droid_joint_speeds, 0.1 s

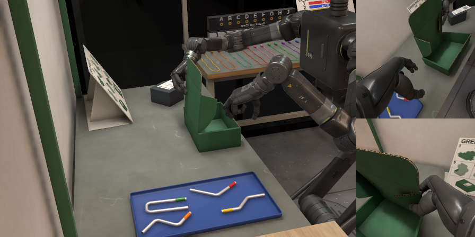R joints 65 41 -59 90 74 -50 46, 583 -101 1016, -4 62 -79, 99 12 4, 9, tips 12 22 124, 24 46 124, 6 46 124, -10 43 56, -22 42 51. L joints 42 44 -14 112 69 -92 10, 461 233 1042, -5 -18 -98, -87 49 -5, 60, tips 15 -9 124, 23 -84 126, 6 -84 125, -10 -40 66, -21 -39 59. Torso joints 320. Base. Camera 897 1403 1646, -16 -88 -44, -98 21 -6

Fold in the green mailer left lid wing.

[0.00, 0.12, 0.08, -0.05, 0.30, -0.05, -0.41, 0.75, 0.013, -0.042, 0.005, 0.002, 0.112, -0.003, 0.005, 0.097, 0.009, 0.004, -0.016, 0.025, 0.001, -0.020, 0.020, 0.00, 0.00, 0.00, 0.00, 0.00, 0.00, 0.00, 0.37, 0.000, 0.000, 0.000, 0.000, 0.000, 0.000, 0.000, 0.000, 0.000, 0.000, 0.000, 0.000, 0.000, 0.000, 0.000, 0.000, 0.000, 0.000, 0.00]
